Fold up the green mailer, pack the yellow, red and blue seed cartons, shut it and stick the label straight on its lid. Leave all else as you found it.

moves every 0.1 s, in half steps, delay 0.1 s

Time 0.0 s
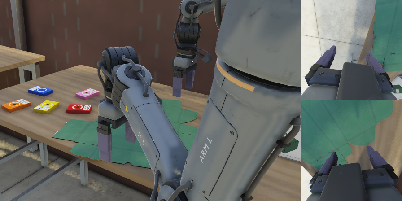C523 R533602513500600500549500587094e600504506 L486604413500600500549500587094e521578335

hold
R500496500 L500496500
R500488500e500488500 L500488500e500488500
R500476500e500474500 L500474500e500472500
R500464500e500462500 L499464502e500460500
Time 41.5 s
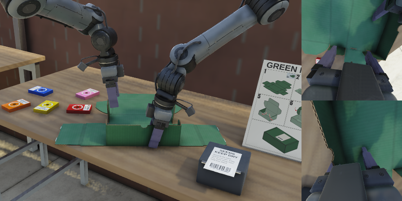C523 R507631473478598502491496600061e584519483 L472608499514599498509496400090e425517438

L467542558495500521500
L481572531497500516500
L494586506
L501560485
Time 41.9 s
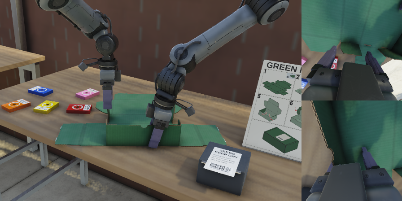C523 R507631473478598502491496600061e584519483 L465619510501600493509493401090e438514453

L504520476
L502492477
L504478476
L505472468
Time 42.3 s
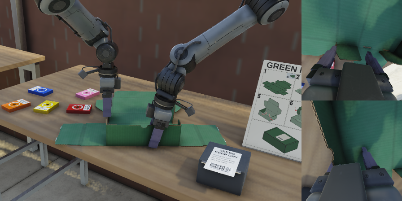C523 R507631473478598502491496600061e584519483 L466622507501600494509494401091e439516451

L506472458
L506474447
L507478437
L506490428
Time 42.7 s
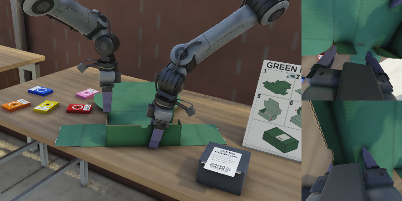C523 R507631472478598502491496600061e584519483 L466614501501600497510496401091e431516445

L509502420
L510514419490502492500
L511526421491502484463
L510532429493500476500
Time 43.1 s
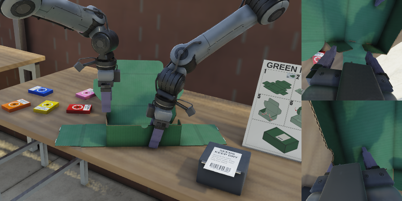C523 R507631472478598502491496600061e584519483 L467610490504600499509499400091e423517436

L510534440496500475500
L508536458495500483500
L507536475
L504532489
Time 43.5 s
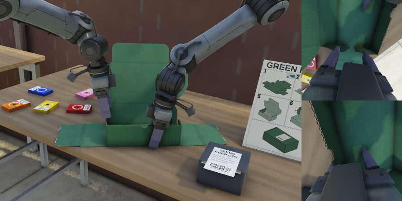C523 R507631472478598502491496600061e584519483 L469612482517598503509502400064e415517424

L503526492
L501524498
hold
hold
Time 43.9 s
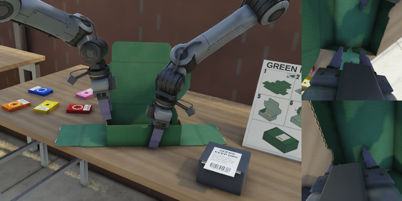C523 R507631472478598502491496600061e584519483 L469613480517598501509500400052e416517424

hold
R512482496
R511438500e527478526
R506404508e531464538
